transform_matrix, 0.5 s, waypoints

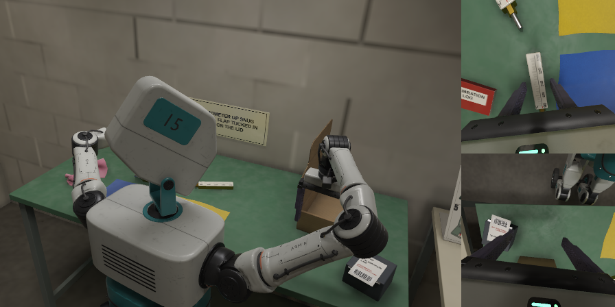R 378 -337 202, 0 0 -100, 0 100 0, 128. L 533 407 20, 0 0 -100, -98 -21 0, 62. Camera -551 -519 901, 78 42 -47, 49 -87 5
right matrix: -1.000 0.000 0.000 0.378 0.000 1.000 0.000 -0.337 0.000 0.000 -1.000 0.202; gripper: 0.128
left matrix: 0.211 -0.977 0.002 0.533 -0.977 -0.211 0.003 0.407 -0.002 -0.002 -1.000 0.020; gripper: 0.062

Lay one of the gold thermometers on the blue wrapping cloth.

left matrix: 0.204 -0.979 0.003 0.533 -0.979 -0.204 0.002 0.407 -0.001 -0.003 -1.000 0.016; gripper: 0.059
